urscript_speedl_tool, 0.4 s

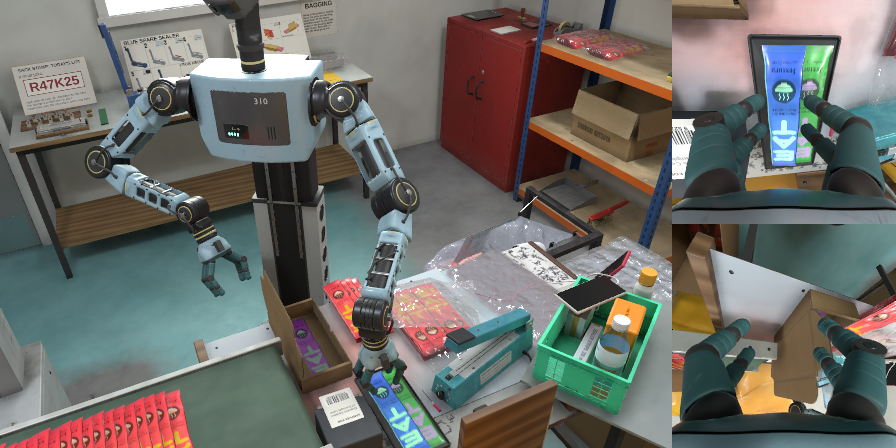R -328 962 1164, 41 82 -40, 71 0 71, 70, tips 19 -43 131, 19 43 131, -19 43 131, -19 -43 131. L 59 1043 890, 10 99 5, 91 -11 39, 40, tips 19 28 131, 19 -28 131, -19 -28 131, -19 28 131. Base. Camera 1114, -3 56 83, 100 5 0

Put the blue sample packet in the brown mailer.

speedl(in_tool([0.000, 0.000, 0.000, 0.00, 0.00, 0.00]), a=5) # right
rq_move(95) # right
set_thumb([0.000, 0.000, 0.000]) # right
set_index([0.000, 0.000, 0.000]) # right
set_middle([0.000, 0.000, 0.000]) # right
set_ring([0.000, 0.000, 0.000]) # right
speedl(in_tool([-0.003, 0.000, 0.061, 0.00, 0.00, 0.00]), a=5) # left
rq_move(165) # left
set_thumb([0.000, 0.000, 0.000]) # left
set_index([0.000, 0.000, 0.000]) # left
set_middle([0.000, 0.000, 0.000]) # left
set_ring([0.000, 0.000, 0.000]) # left
set_base([0.000, 0.000, 0.000])
